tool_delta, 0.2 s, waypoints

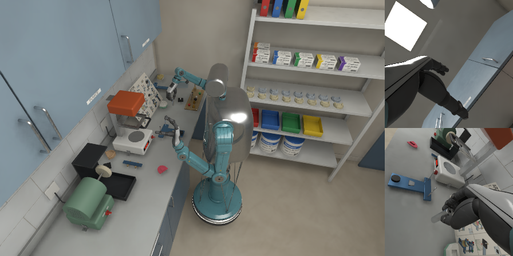R -173 1087 1518, 1 100 1, -76 2 -65, 8, tips 15 36 123, 24 60 125, 5 58 125. L -175 838 924, -85 -52 8, -53 84 -7, 96, tips 15 12 123, 21 -106 124, 4 -106 125. Base. Camera 2183, -1 68 73, 100 1 0

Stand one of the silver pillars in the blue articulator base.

R520534477499500500492t500522491i497487495m500487494 L500500500500500500500 B500500500
